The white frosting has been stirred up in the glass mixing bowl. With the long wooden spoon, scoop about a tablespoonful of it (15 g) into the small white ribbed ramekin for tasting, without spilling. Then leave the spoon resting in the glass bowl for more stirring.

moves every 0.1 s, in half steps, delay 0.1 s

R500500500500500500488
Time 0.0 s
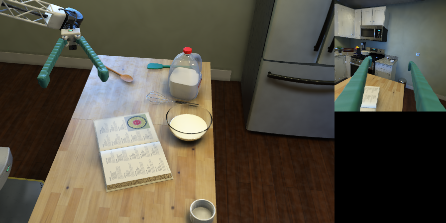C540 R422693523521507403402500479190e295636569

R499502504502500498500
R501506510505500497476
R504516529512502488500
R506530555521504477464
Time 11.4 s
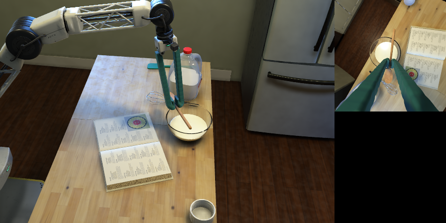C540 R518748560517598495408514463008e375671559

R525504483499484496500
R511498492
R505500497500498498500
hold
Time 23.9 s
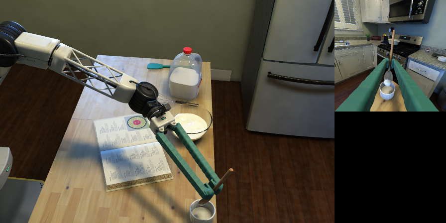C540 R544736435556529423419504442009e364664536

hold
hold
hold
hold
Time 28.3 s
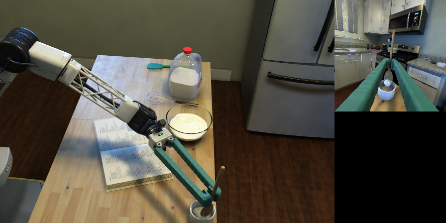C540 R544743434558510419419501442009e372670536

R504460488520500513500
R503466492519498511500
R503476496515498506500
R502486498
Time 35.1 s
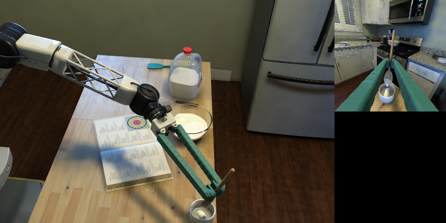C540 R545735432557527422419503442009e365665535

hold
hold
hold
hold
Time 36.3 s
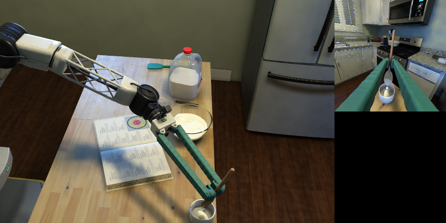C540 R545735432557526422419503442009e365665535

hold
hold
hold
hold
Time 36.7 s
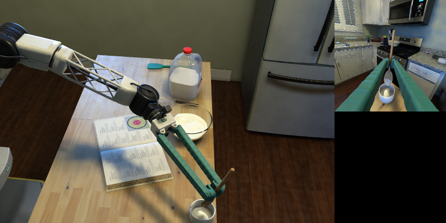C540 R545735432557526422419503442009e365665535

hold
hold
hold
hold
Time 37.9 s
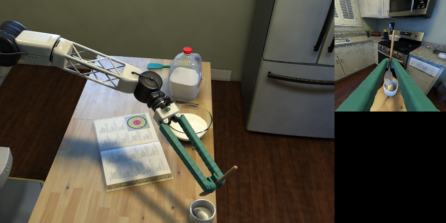C540 R546734441554539425418505443009e365665537

R508498570528498516500
R506498572526500514500
R503500575525500512500
R501498581521498511500
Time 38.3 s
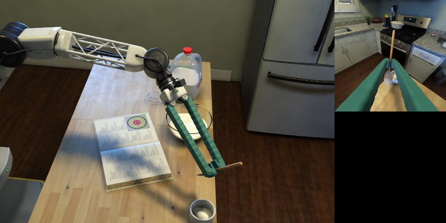C540 R547733456548559435417507445009e368667539

R499498593515498508500
R498500603511500506500
R495498604508500503500
R493498604508500503500
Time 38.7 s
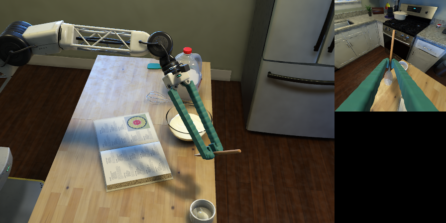C540 R547733477546568442417508445009e371669545

R493496606507500505500
R495498606507500505500
R496504600507500505500
R495510592506500503500
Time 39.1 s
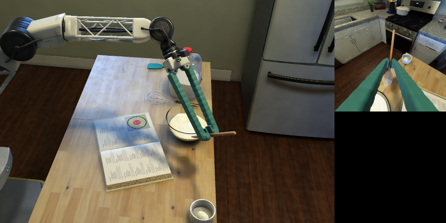C540 R546733502544571445417509445009e372669556

R492520586506500503500
R491528579
R492534574504500503500
R492532574
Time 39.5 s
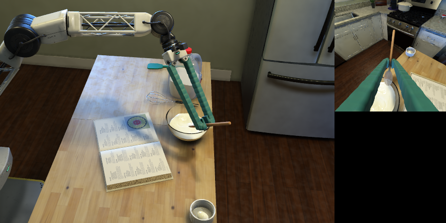C540 R545738517543573447417509445009e372669561

R492532572504500503500
R492528568
R495522548504500503500
R496512528
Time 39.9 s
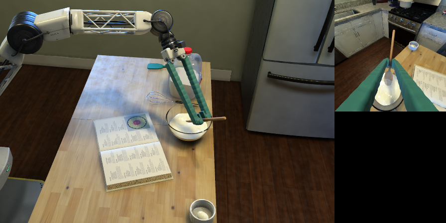C540 R543744532542574447417509446009e372670568

R499506510504500501500
hold
hold
hold
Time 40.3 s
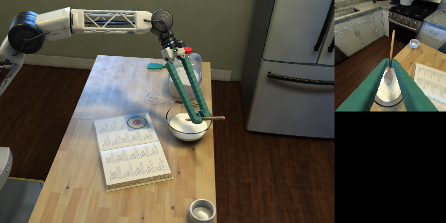C540 R543745534542575449416509446009e372670569

R497506504498500500500
R497514506496500497500
R495524509
R492530513
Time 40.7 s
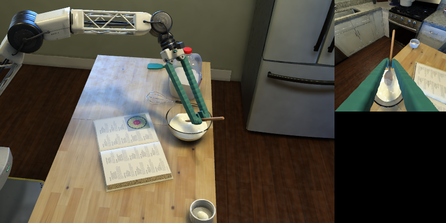C540 R542748536543573447417510446009e370669570

R492532515
R492530517502500502500
R490528515505500505500
R490528515507500505500
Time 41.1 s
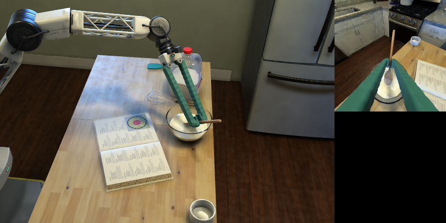C540 R541754539542574447417509446009e370669571

R492530511513500508500
R495532509519500511500
R497528506526500514500
R497518504528500514500
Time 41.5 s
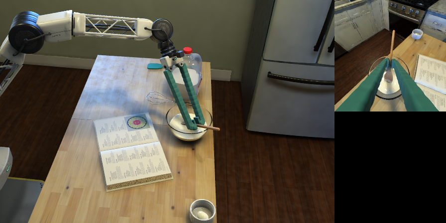C540 R539761541537581455416510447009e372670570

R497510506524498514500
R497502508521498511500
R495492507517500508500
R495488505515500508500
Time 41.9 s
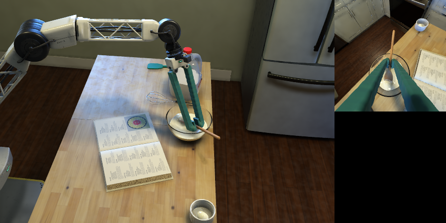C540 R539762543530591470415511448009e379675563

R495482505509500505500
R497472506506500503500
R500454502498500500500
R503442494491500495500
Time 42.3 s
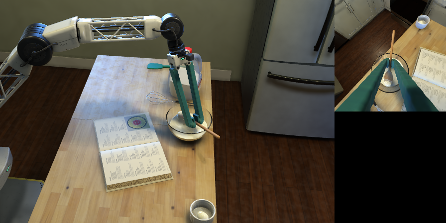C540 R538757544527593476415512449009e382678560

R508432485481500489500
R511428477474500486500
R511442479476502486500
R508458485481502489500
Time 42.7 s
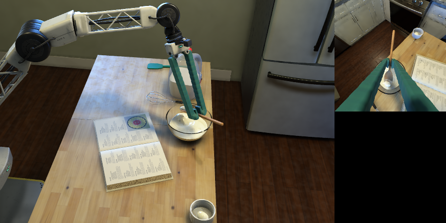C540 R540743540533587464416511447009e379676564

R505480491489500494500
hold
R500498498
hold
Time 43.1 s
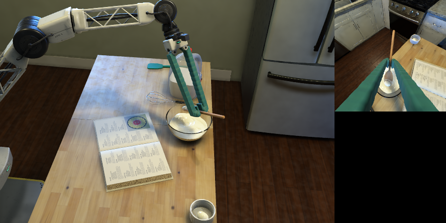C540 R541740539536583458416510447009e377674567

hold
hold
hold
hold
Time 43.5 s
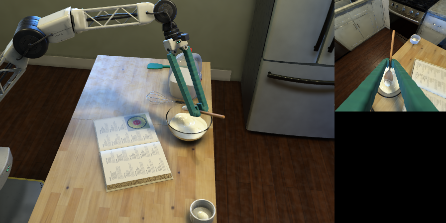C540 R541739539536583459416510447009e377674566

hold
hold
R501498490
R504496474498500498500
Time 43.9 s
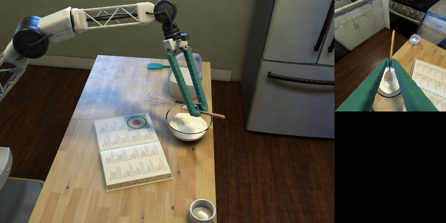C540 R541739538536583458416510447009e377674566

R507494449496500497500
R512490427495500495500
R514488413493500495500
R515486407493500495500
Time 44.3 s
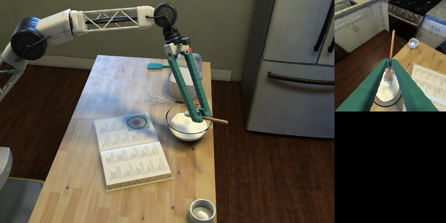C540 R543738524538581456416510446009e376673561

R515486407493500495500
R515488405491500495500
R513490405491500495500
R512494401491502495500
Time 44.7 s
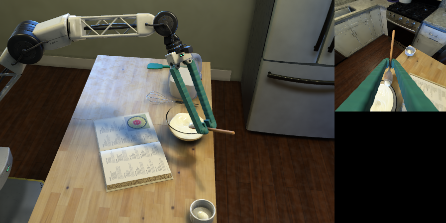C540 R546735504540578452417510446009e376673553

R509498396493502495500
R505500392491500495500
R504500389491500495500
R505502392493500495500
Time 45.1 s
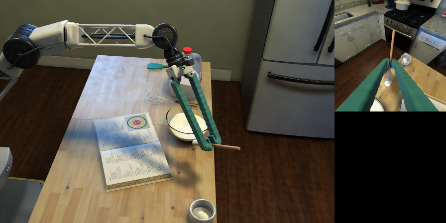C540 R548735484542575448417510446009e376672547

R505504394491500495500
R502502399487500494500
R498496413479500489500
R494496426474500486500
